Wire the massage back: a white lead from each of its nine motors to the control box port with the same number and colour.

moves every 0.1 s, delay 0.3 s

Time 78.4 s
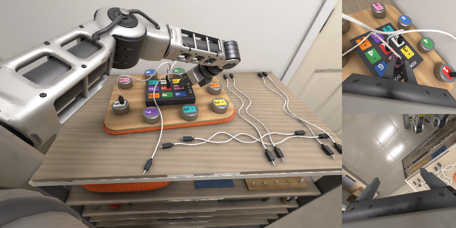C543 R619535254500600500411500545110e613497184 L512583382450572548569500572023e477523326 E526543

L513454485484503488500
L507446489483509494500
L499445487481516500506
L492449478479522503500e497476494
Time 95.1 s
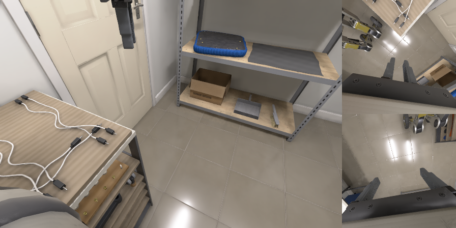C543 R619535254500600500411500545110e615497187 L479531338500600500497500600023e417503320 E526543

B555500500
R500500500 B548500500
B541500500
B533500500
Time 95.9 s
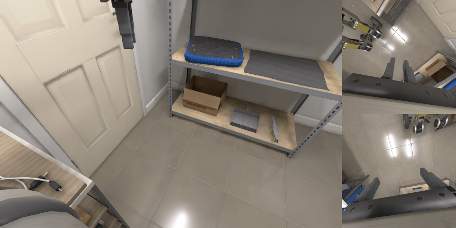C543 R619535254500600500411500545110e613497184 L479531338500600500497500600023e415503316 E526544

B499500513
B500500523
R500500501 B500500532
L499500500 B501500541
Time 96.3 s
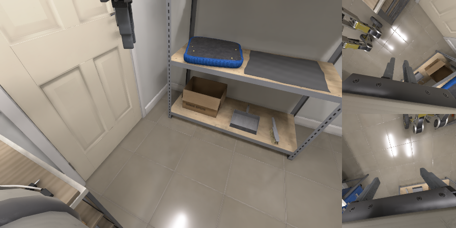C543 R619535254500600500411500545110e613497185 L479531338500600500497500600023e415503316 E526543

R499500501 B501500549
L499500500 B500500557
B500500563
B500500569
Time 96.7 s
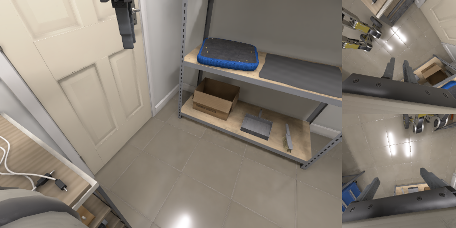C543 R619535254500600500411500545110e614497187 L478531338500600500497500600023e413503315 E526543

B500500573
R500500501 B500500577
L499500500500499500500 B500500579
B500500581
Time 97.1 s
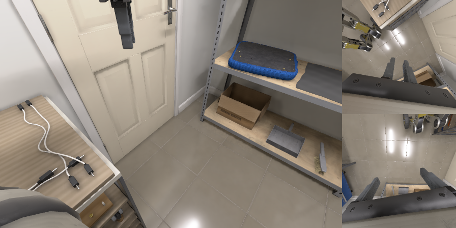C543 R618535254500600500411500545110e614497188 L478531338500600500497500600023e412503314 E526543

B500500581
B500500580
B500500578
B500500574
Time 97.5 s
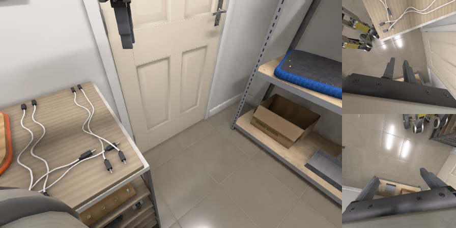C543 R619535255500600500411500545110e614496188 L478531338500600500496500600023e412503314 E526544

B500500570
B500500565
B500500559
R500500499 B500500552
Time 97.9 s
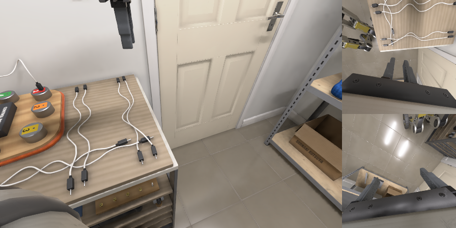C543 R619535255500600500411500545110e614496188 L478531338500600500496500600023e413503314 E526544

L501500499 B500500544
B500500536
L501500500 B500500527
B500500517
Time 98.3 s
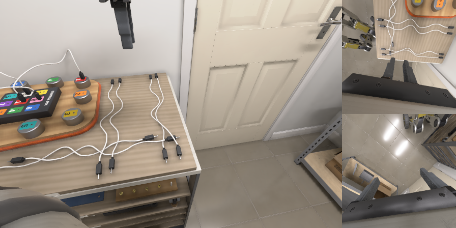C543 R618535254500600500411500545110e613496186 L478531338500600500496500600023e414503315 E526544

R501500499 L501500500500501500500 B500500507
L501500500
hold
hold
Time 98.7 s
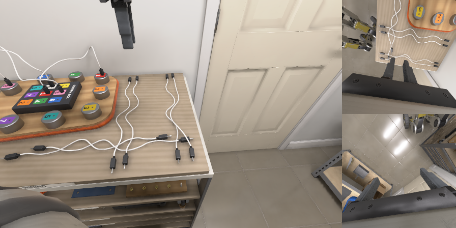C543 R619535254500600500411500545110e613497184 L478531338500600500496500600023e415503316 E526543

hold
E505500
E526500
E554500
E577500
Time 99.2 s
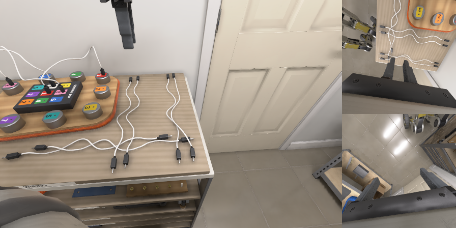C543 R619535254500600500411500545110e613497184 L479531338500600500497500600023e416503316 E526543

E581500
E562500
hold
hold
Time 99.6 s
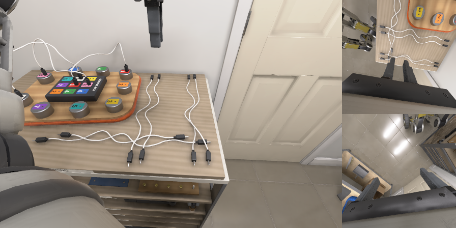C543 R621535227500600500423500564110e600497160 L504531340500600500520500598023e437503333 E539544

hold
hold
hold
hold
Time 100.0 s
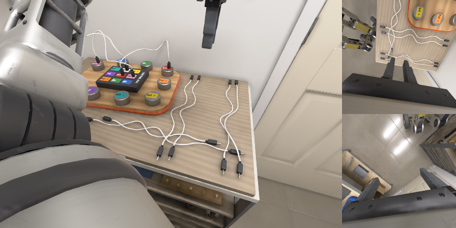C543 R619535207500600500435500576110e587497144 L522531338500600500536500593023e455503342 E549544

L499502499500501500506
L495510496498507500500
L491520493495516501500
L485532489493524501500
L481541486491531500500
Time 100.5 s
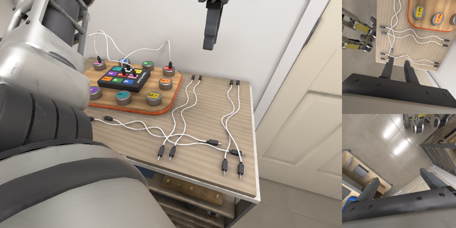C543 R619535206500600500435500576110e587497144 L521533337500600499540501592029e454504342 E549544

L478545484489534499500
L478546484489535498500
L478546484489535497500e477520496
L478546483488534496500
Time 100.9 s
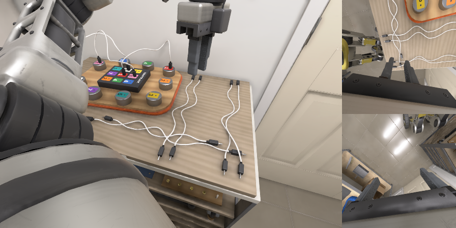C543 R619535206500600500435500576110e587497144 L513549331496599487575512566029e446515344 E549544

L478546483487534494500
L478546484487534493500
L480542485488531492500
L482537487490527492500
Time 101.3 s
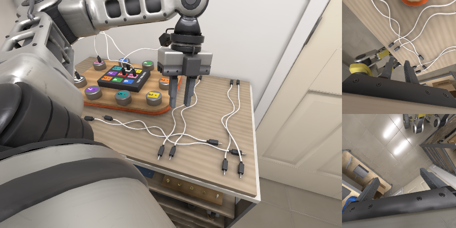C543 R619535206500600500435500576110e587497144 L504569324491596472598514517029e437523342 E549544

L486529490492521494500
L490520493494514495500
L495510497497507497500
hold
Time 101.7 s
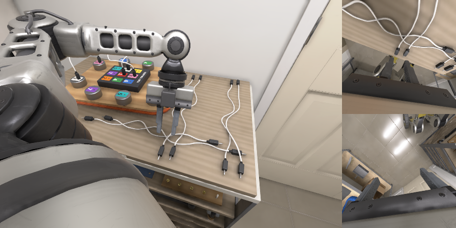C543 R619535206500600500435500576110e587497144 L496586319488591461597503476029e431529339 E549544

L500500500
hold
hold
L499507496492501503495
L498514492485501505500
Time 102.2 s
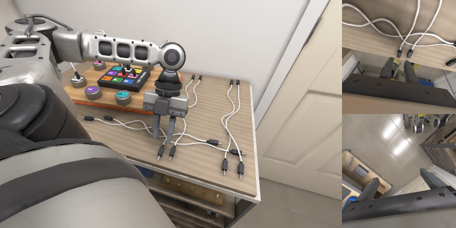C543 R619535206500600500435500576110e587497144 L494588318487591460595500470029e430530339 E549544

L498517492484501505500
L498517494487500504500
L498515496493500502500
L499513499498500501500
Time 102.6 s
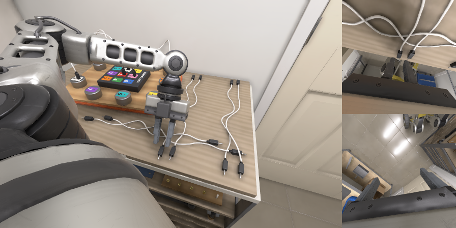C543 R619535206500600500435500576110e587497144 L494593315482582445595500469024e434531341 E549544

L500508500
L500502500500500500476
L500500500e501496501
hold
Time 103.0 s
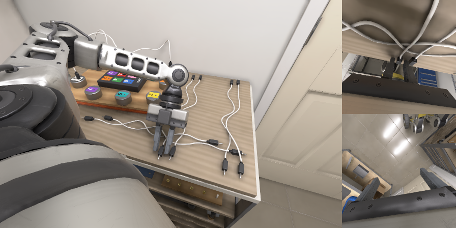C543 R619535206500600500435500576110e587497144 L493598314480578440595500469024e436533342 E549544

hold
L500498500
L500486501501500500500
L499473504503500499500
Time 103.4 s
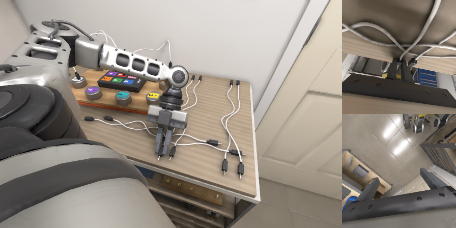C543 R619535206500600500435500576110e587497144 L493599314480578440595500468012e437532342 E549543

L496464513509500497500
L493459521516500495500
L491456526520500494500
L490456528521501494500
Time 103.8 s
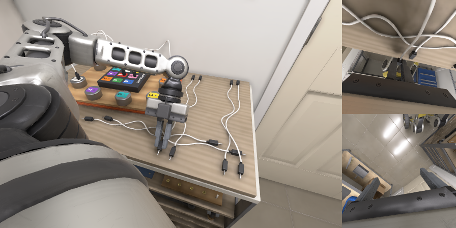C543 R619535206500600500435500576110e587497144 L493589317482582445595500469012e432530340 E549544

L490456528521501493500
L490456529521500493500
L490458530521500494500
L490460530522500494500
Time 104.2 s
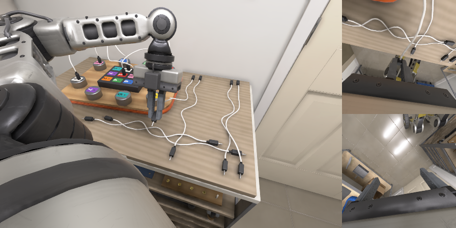C543 R619535206500600500435500576110e587497144 L489569329492596473595499468012e423528335 E549544

L488465533522500493500
L487472538522500493500
L486481543521500493500
Re500500500 L485488546522501493500e485513486
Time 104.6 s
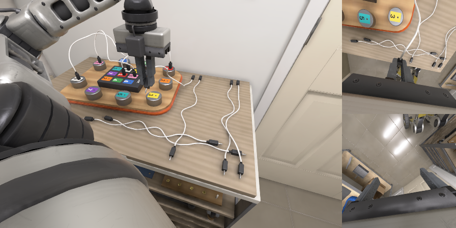C543 R619535206500600500435500576110e587497144 L484552342502600506595500468012e418529331 E549544

L483492549522501493500
L483494550522500493500
L483497550522500493500
L484501548522500493500
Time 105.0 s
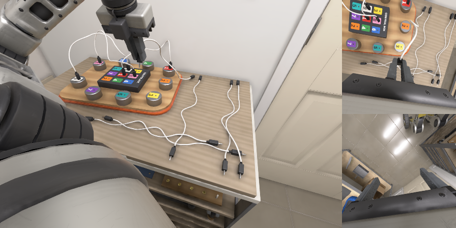C543 R619535206500600500435500576110e587497144 L478545362513592537594499467012e412534325 E549544

L486509541521500494500e483518474
L489516533519500494500e487518475
L494517522514500495500
L497514512509501497500
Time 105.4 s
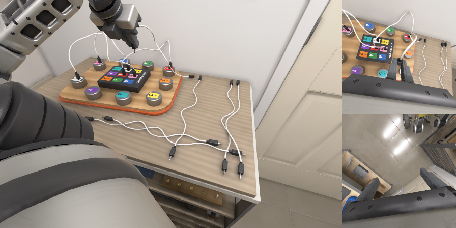C543 R619535206500600500435500576110e587497144 L471546383522574563595500468012e405540315 E549543

L499508505
L500503501
hold
hold
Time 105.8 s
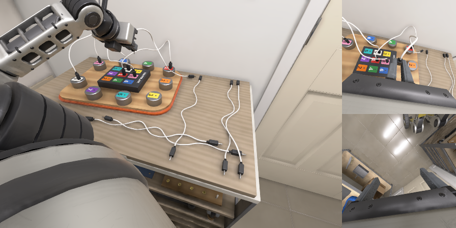C543 R619535206500600500435500576110e587497144 L469551389525563574594501467012e401544309 E549544

hold
L486501505498499500500
L473504509496499501500
L475519507496500501500e496506489
L486535504e495510485
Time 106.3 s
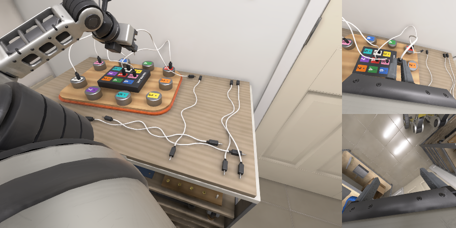C543 R619535206500600500435500576110e587497144 L467552390525564573595500468012e401544308 E549544

L494543502e496508486
L498544500e497506488
L500539499e498505492
L501530499e499504495
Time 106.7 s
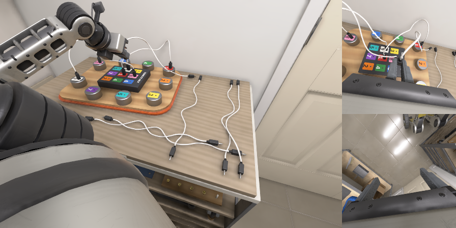C543 R619535206500600500435500576110e587497144 L459565393524567570595500468012e399547303 E549543

L500520500
L500512500
L500508500
L500506500
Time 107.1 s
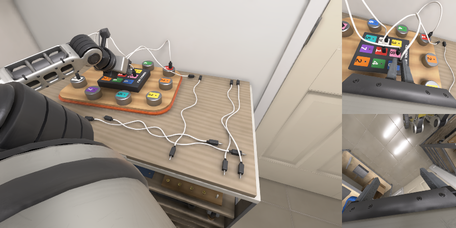C543 R619535206500600500435500576110e587497144 L459578392524566571595500468012e398549300 E549544

L500506500
L500506501499500500500
L500505501
L501505500
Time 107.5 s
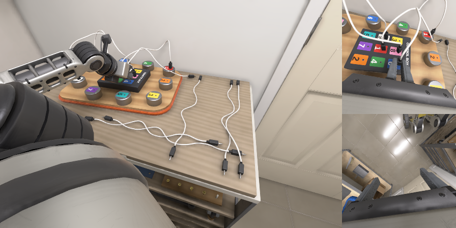C543 R619535206500600500435500576110e587497144 L459581392524567570595500468012e398549300 E549544

L501504500
hold
hold
L501507501499500500500
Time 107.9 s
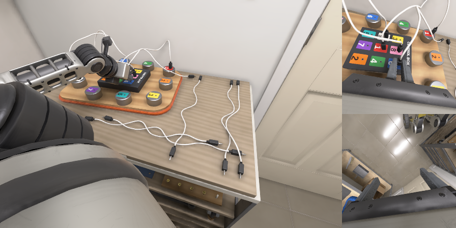C543 R619535206500600500435500576110e587497144 L459582393524567570595500468012e398548300 E549544

L501510501498500501500
L501511501e502502503
L501513502498500500500e502503503
L501514502497500500500e501501503
hold
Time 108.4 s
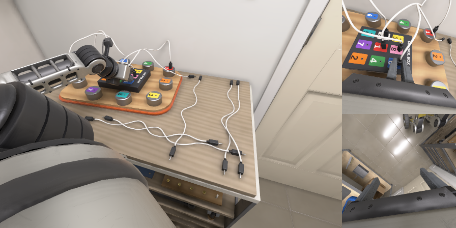C543 R619535206500600500435500576110e587497144 L459584393523567570595501468012e398549301 E549544

L501510502
hold
hold
L501512502
L501513502
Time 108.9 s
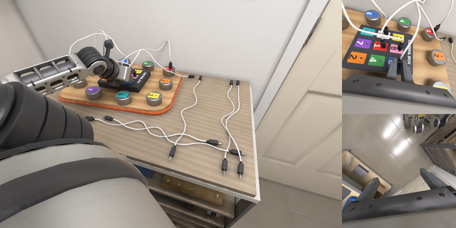C543 R619535206500600500435500576110e587497144 L459585393523568570595501468012e399549302 E549544

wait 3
L501510502498500500500
L501506501499500499500
L501503500500500499500
L501501500
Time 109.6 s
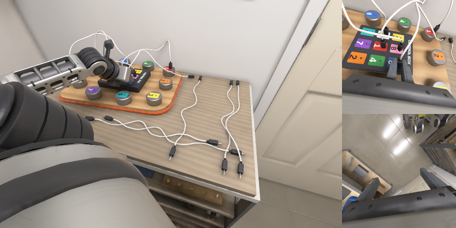C543 R619535206500600500435500576110e587497144 L459585393523567570595501468012e399549302 E549543

L501499499
L501498499501501500500
hold
hold
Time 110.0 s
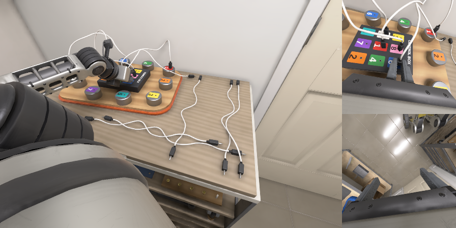C543 R619535206500600500435500576110e587497144 L459584393523567570595500468012e398549300 E549544

L501498499500500499511
hold
hold
hold
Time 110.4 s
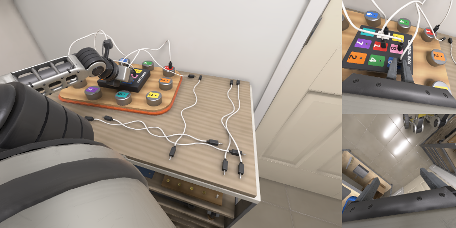C543 R619535206500600500435500576110e587497144 L459584393524567571595500468017e398549300 E549544

L499499499
L497490492e498503492
L495478484499499499500e496503486
L495464482496495494500e497502489
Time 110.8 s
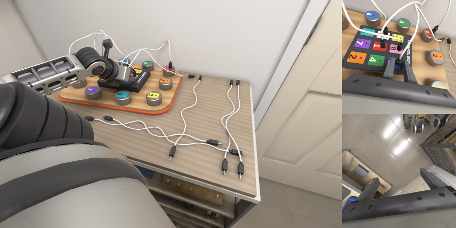C543 R619535206500600500435500576110e587497144 L459584392524566571595500468023e398549299 E549544

L498454486493489489500e500499501
L504447495489483482500e506494520
L510445503485479478506e511489536
L521449511483476477500e518482549
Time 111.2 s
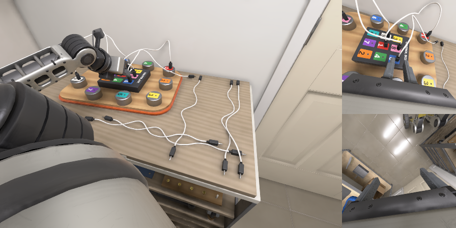C543 R619535206500600500435500576110e587497144 L458570386524568569597490476023e397550296 E549543

L532457518483475477500
L541467523484475478500
L547477524484474479500
L550487526483473480500
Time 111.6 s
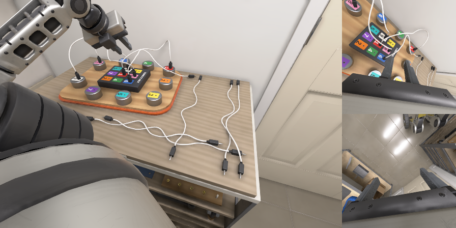C543 R619535206500600500435500576110e587497144 L466548390526575560589457515029e405542315 E549544

L551498527483473480500
L549511526484472481500
L546522525483472482500
L543530523483472483500
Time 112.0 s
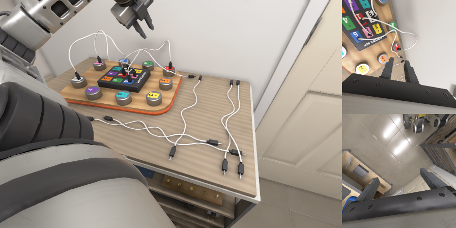C543 R619535206500600500435500576110e587497144 L490542402529582549553444563029e420528333 E549544

L539536521483471484500e535491516
L533541518484471485500e533495514
L528544516484472486500
L524548514484473487500
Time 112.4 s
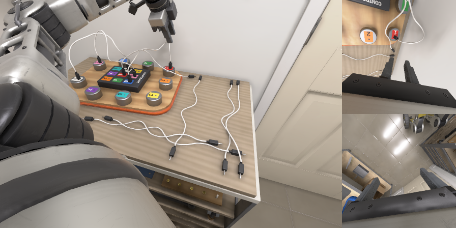C543 R619535206500600500435500576110e587497144 L507553410530587540513455588029e437522342 E549544

L521548512484473488500
L519545511485475490500
L517539510487478492500
L513530508490482494500
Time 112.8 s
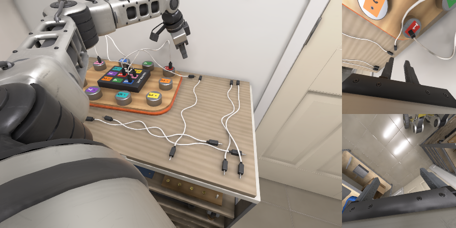C543 R619535206500600500435500576110e587497144 L518573416532590531468480593029e451525346 E549544

L509522505493487496500
L505511503496493497500
L502503501499498499500
hold
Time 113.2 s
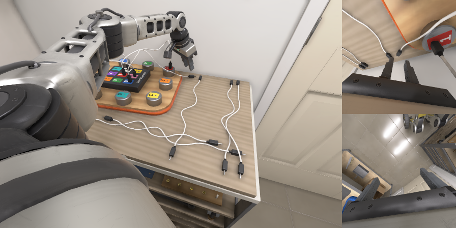C543 R619535206500600500435500576110e587497144 L524587419533591524443499582029e464531348 E549544

hold
L499500500
hold
L500501501
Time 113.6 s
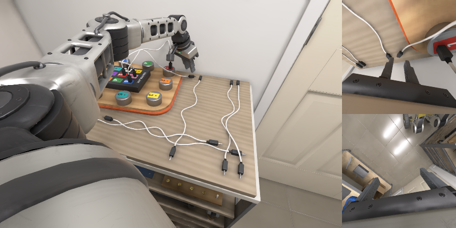C543 R619535206500600500435500576110e587497144 L525588419533591524441500581029e465531348 E549544

L503508504501501499500
L507516506501501498500
L506519506
L504516504501500499500
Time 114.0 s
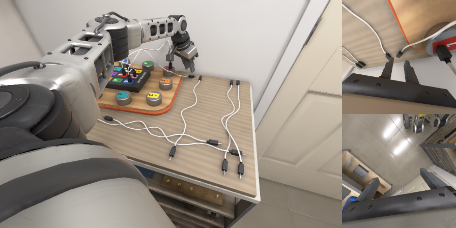C543 R619535206500600500435500576110e587497144 L525589420534591525442500581029e465532348 E549544

L502513502
L500511501
L500507500
L500503500500500500471
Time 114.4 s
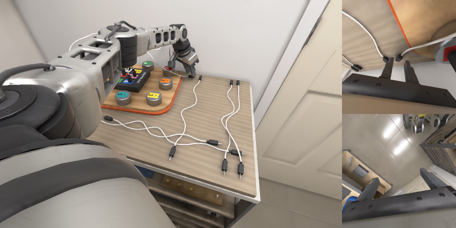C543 R619535206500600500435500576110e587497144 L527596422535590525442500581029e470536347 E549544

hold
hold
hold
L500497500
